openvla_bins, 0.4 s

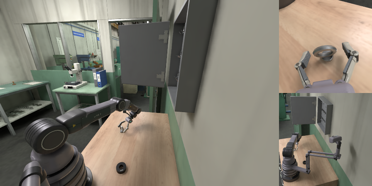R -146 290 856, -62 72 -30, -65 -27 71, 74. Camera 607, 0 -94 -35

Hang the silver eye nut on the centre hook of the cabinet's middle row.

128 128 128 128 128 128 94
